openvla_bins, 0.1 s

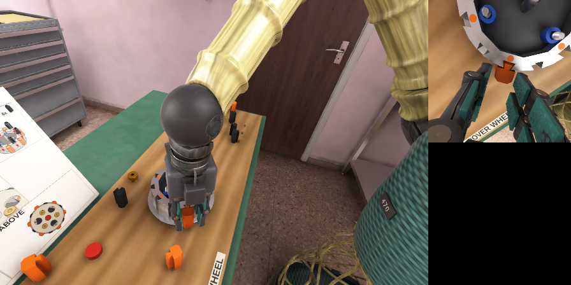R -52 146 424, -10 79 60, 96 -9 27, 32. Camera 463, 10 -79 -60

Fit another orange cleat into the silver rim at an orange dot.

112 127 119 129 123 124 110
